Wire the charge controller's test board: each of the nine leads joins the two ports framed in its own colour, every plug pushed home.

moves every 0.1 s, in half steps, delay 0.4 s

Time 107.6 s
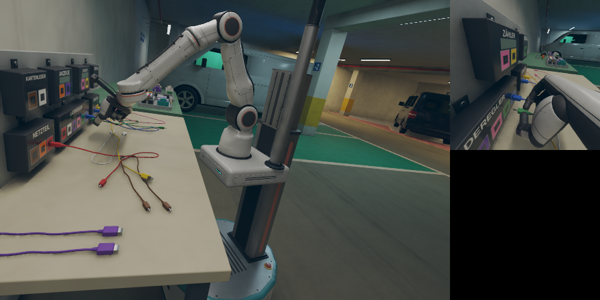C518 R378579492444583506482481597000t526551655i527579657m509564588r486562579l468560571e493467493

R502498504
hold
hold
hold
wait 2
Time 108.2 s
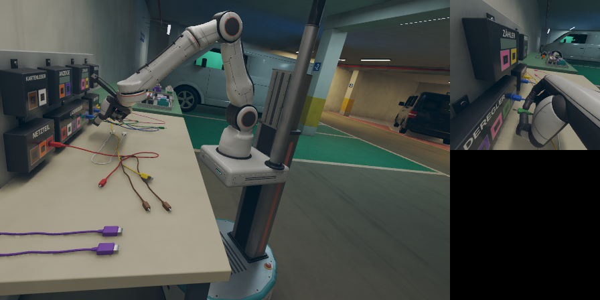C518 R378579492444583506482481597000t526551655i527579657m509565589r486562579l469560571e493467494

R496500499501504499500
R490504499500506497500
R487506496500508497500
R489504498500506500500t502509496i501491495r499500500l500499501
R489502498500504500500t502508496i501492495
R490498499i501492496
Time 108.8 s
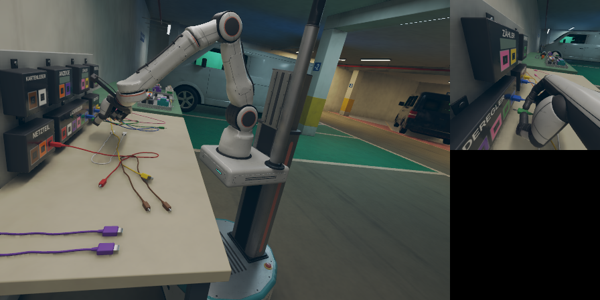C518 R378579492445583507483481597000t526551655i527579657m509565589r486562579l469560571e491468493

R491498497
R493498499
R492498500
R492498500
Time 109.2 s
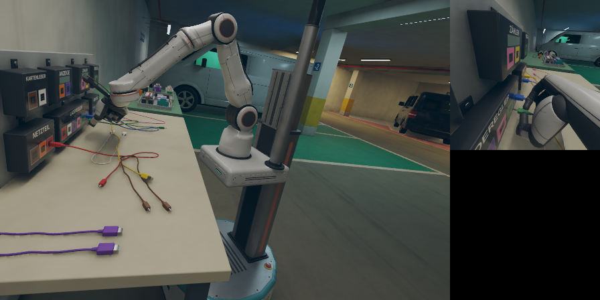C518 R375581491446584509487481597000t526551654i526579656m509565589r485561579l468559572e488469491

hold
Rt503510496i502491495
Rt503512495i502489494
Rt503514494i502487493
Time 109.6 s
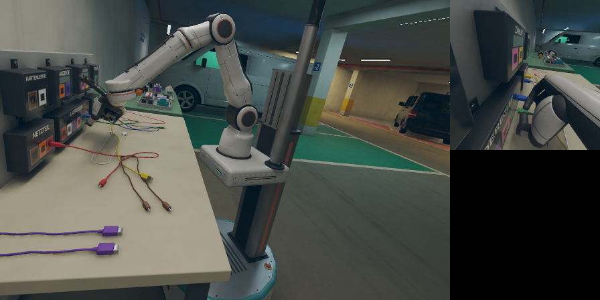C518 R373581491446584509487481597000t526551654i526579656m509565589r485561579l468559572e487470491

Rt503516493i502485492
Rt504518491i503484490
Rt504519491i503483490
hold
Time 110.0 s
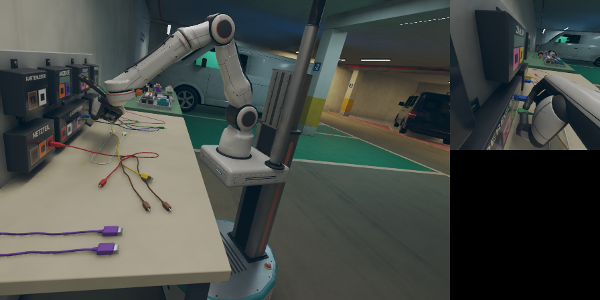C518 R373581491446584509487481597000t525551654i527579656m509565589r485561579l468559572e487470490

Ri497482489
Rt505517491i492482487
hold
R500500500t508515492i499482489
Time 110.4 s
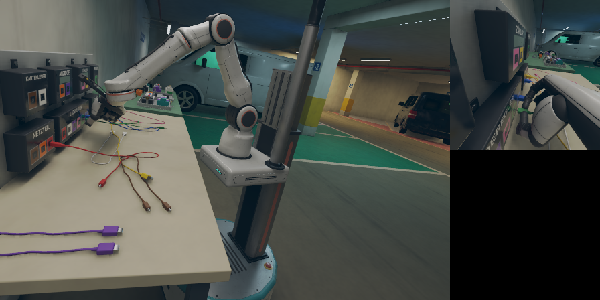C518 R373581491446584509487481597000t526553654i532579656m509565589r485561579l468559572e487470491

Rt507512494i500487492
Rt505509496i501492496m500500499l501501499
Rt503511495i501491495l501500500
Ri502490495m500499500
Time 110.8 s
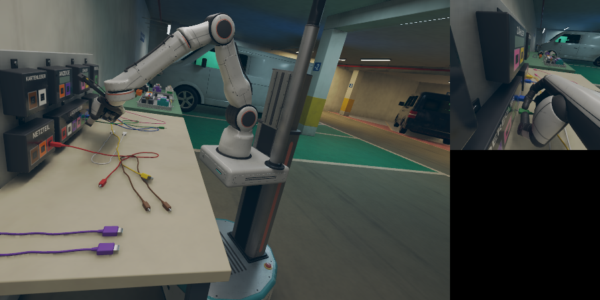C518 R372580491446584509487481597000t523553654i529579656m509565589r485561579l468559572e487470490

Rt504516493i503486493m500499501
R500494503500498500500t505524487i505479487m500499502r500500501l501500501
R500492503500496500500t506530483i506474482m500500501
R496494502t506531481i506472480
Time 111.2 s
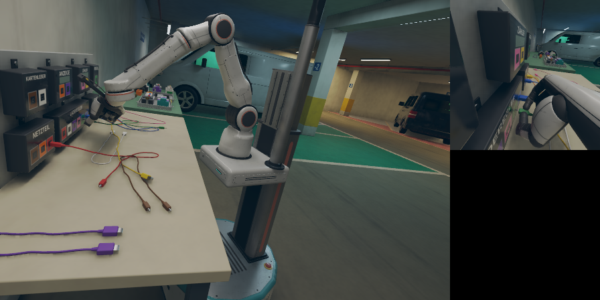C518 R372581490446584509487481597000t526551654i526579656m509564588r485561579l468560572e487470490

R492498500499502501500t506532480i507471480r500500499
R493498499
R496498499500502500500
R499498501
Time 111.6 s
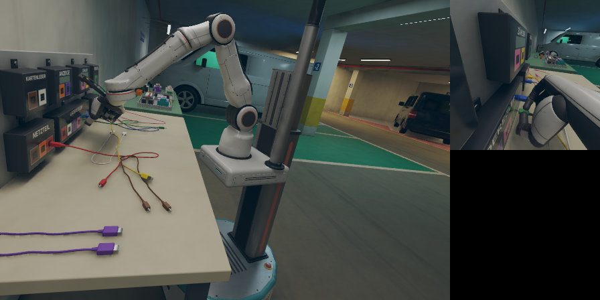C518 R372580490446584508485481597000t526551655i526579656m509563589r485561580l469559572e487470491

hold
hold
hold
hold
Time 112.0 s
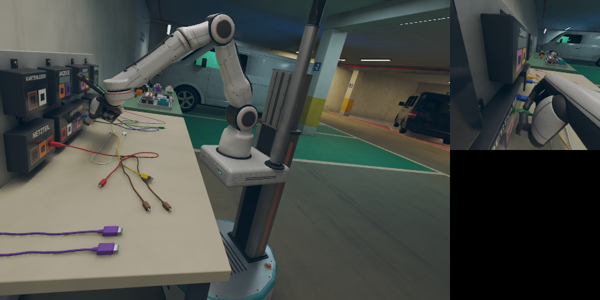C518 R371580490446584509486481597000t526552655i526579657m509564589r486561580l469559572e486470490

R499498504500492500500
R497498506500486500500
R493498504
R492498500
R489498498500502500500
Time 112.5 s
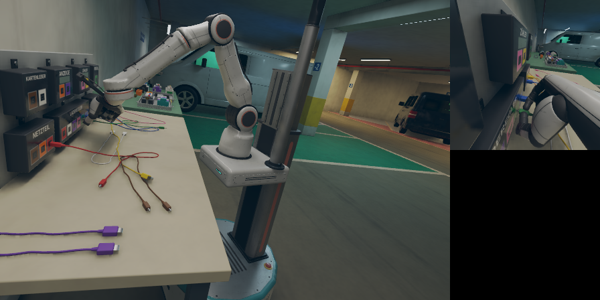C518 R371580490446584507484481597000t527552655i526579657m509564589r486561580l469559572e487470491

R486500495500504500500
R484500493499504501500
R481502494499504501500
R483500495500504500500
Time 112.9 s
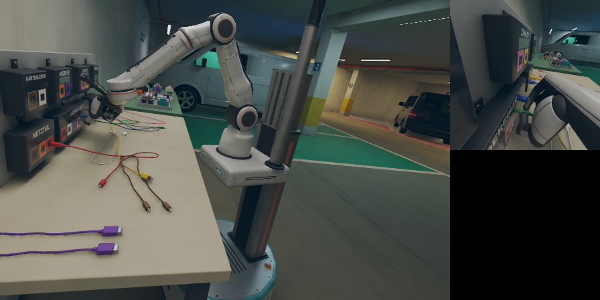C518 R370580490445584505480481596000t526552655i526579657m509564589r486561580l469559572e488469492

R486502495500504500500
R486502495500502500500
Rt504532481i507470479
hold
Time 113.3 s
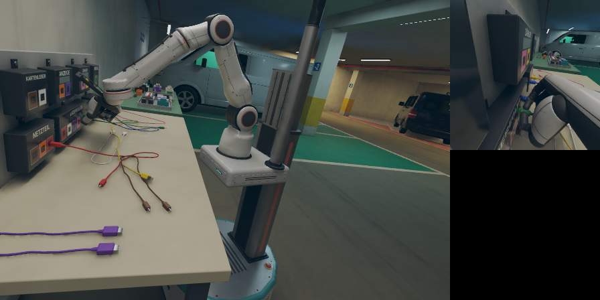C518 R368580490445583507484481597000t526552654i526579657m509564589r486561580l469559572e485471490

hold
R496500499
R504500501t503524487i505476485
R504498501t501509496i502491496
R506498500t500499500i500501500
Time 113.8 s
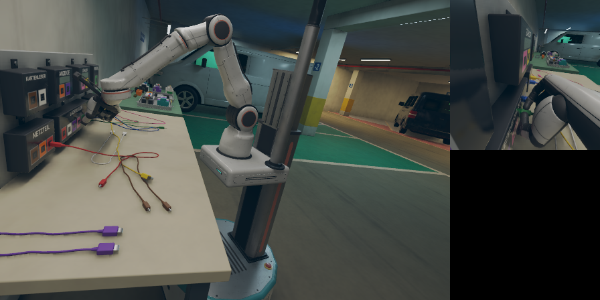C518 R368580489445583508485481597000t525552654i526580657m509564589r486561580l469559572e485472490

R514494502497498497500t500498500
R524492506494494497500t500497500i499502500
R531494510494490497500t500497500i500502499
R531498510494490497500t500495500i499507499m500499502r500499502l500499502
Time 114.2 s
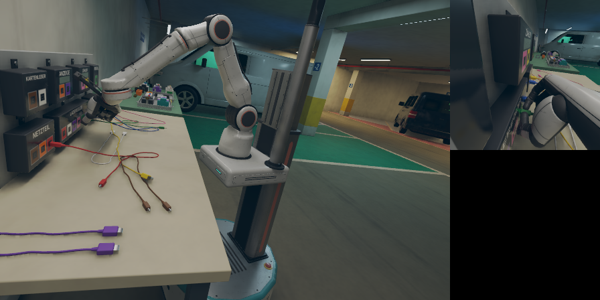C518 R368580489445583507485481597000t525552654i526579657m509564589r486561580l469559572e485471490

R519500506t500497500i499506499m500499508r500500505l500500504
Rm500499508r500498505l500499505
Ri500500499m500500509r501495506l501497508
R501498501i500499500m499500508r500497506
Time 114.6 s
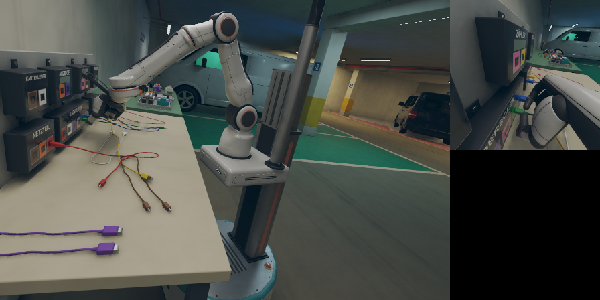C518 R373579490446584502479485597003t525549654i526583657m509564589r486561580l469559572e490468493

Rm500500503r500498505l501499503
Rm500500503l501500502
Rm500500503r500500503l501500502
Rr500500503
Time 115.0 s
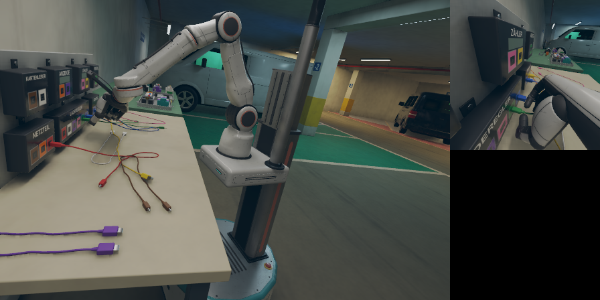C518 R375579491447585500478486597007t525546654i525588656m509562599r486557587l469557580e492467495

R501496501l501500502
R508484500r500501502
R516470498
R525464496
R534466499500496500500t500498500i500502500
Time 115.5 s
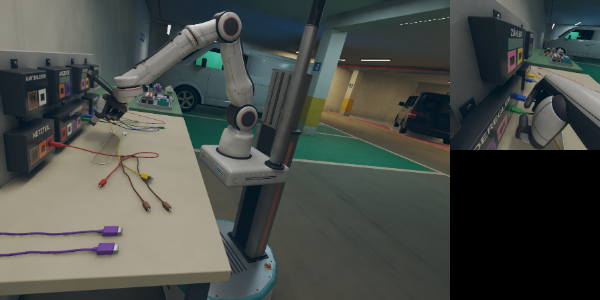C518 R375579491447585500478486597007t525546654i525587657m509562605r486556592l470556584e493467495

R541474511501478496500
R547480525503460494500
R549486532504452493500
R548488534504450493500l500499500
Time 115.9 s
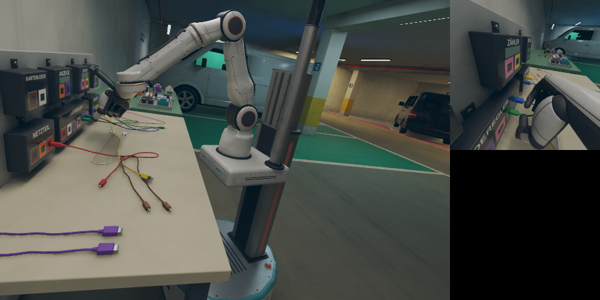C518 R378574490447585500478486597007t525546654i525587657m509562605r486557594l470556585e497465496

R542490537504452493500
R539492537505456494500
R535494536506460497500
R535496536506462497500
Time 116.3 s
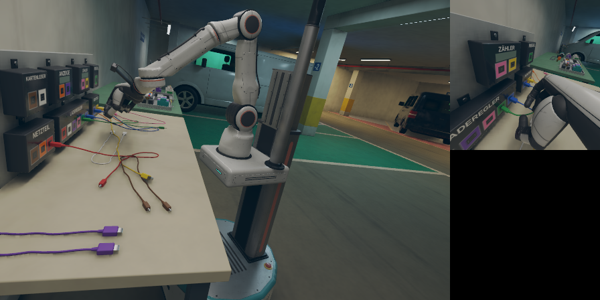C518 R389570494453587487449485585010t524544655i525589657m509562605r486557594l470556585e519459508

R534498537501466496500
R531496537494472497500
R528496537494474497500
R529498539496472496500
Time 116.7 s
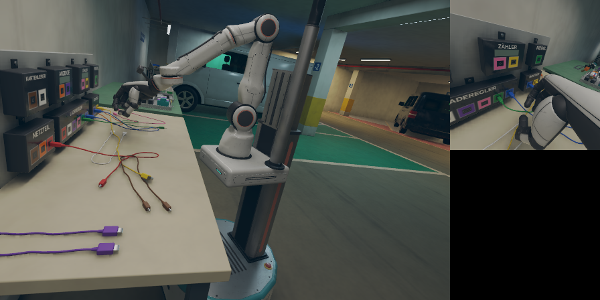C518 R398568501462589475424485563010t524544654i525589657m509562605r486557594l470555585e535459512

R529502536501468493500
R527500536505460494500
R524500536508456494500
R522500535507452493500
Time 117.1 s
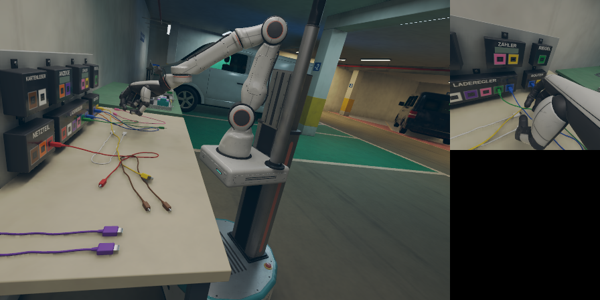C518 R404567508470589466412487546010t524544654i525589657m509562605r486557594l470555585e540460509

R522500532507448493500
R521500533507446493500
R519500532504442493500
R518502531504438493500
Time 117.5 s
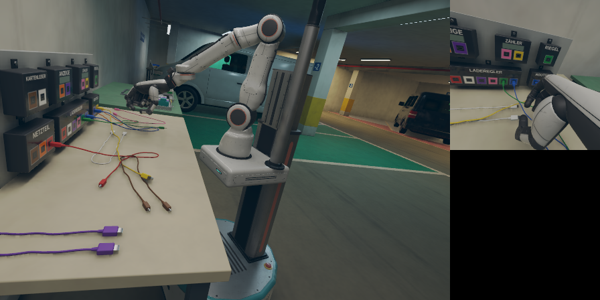C518 R412567516486592462401491514010t524544654i525589657m509562605r486557594l470555585e533459508

R516502529504438493500
R515500522504438493500
R513500521505438494500
R510500518504438496500
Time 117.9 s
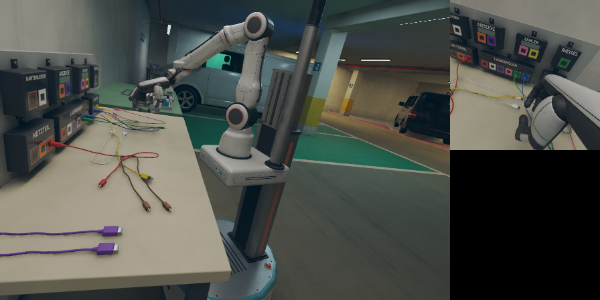C518 R418567524506593465404495471010t524544654i525589657m509562605r486557594l470555585e519459515

R509500514503438494500
R509502511504438493500
R509502508504438493500
R509500508504438493500
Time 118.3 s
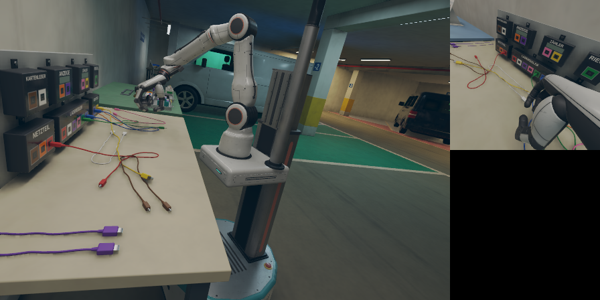C518 R422567529521594474424500435010t524544654i525589657m509562605r486557594l470555585e508461522

R507500507503438491500
R507502504502438489500
R506502503504440487500
R504502498504442487500
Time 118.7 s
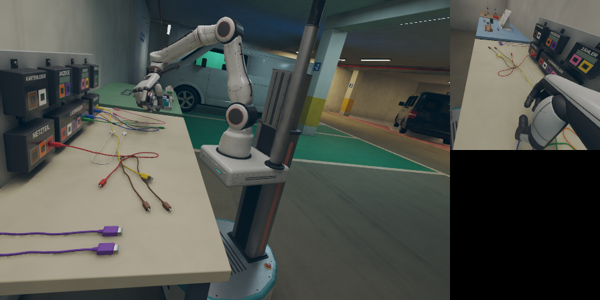C518 R426567534534594493468504405010t524544654i525589657m509562605r486557594l470555585e492467528

R501500496502450489500
R501500496501462490500
R501500496500480494500
R501500496500494497500
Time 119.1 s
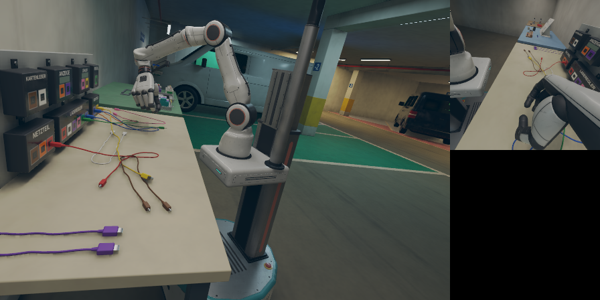C518 R428567537539591510509507401010t524544654i525589657m509562605r486557594l470555585e484471528

hold
hold
hold
hold
